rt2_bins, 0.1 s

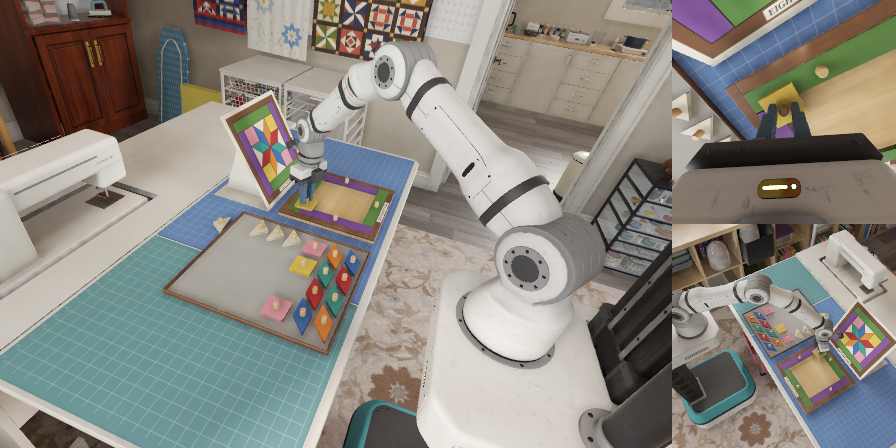R 581 -408 47, 0 0 -100, -39 -92 0, 20. Base. Camera 270 488 662, 18 -78 -59, -94 -31 12

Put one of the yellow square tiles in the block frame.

0 128 128 128 128 128 128 251 128 128 128
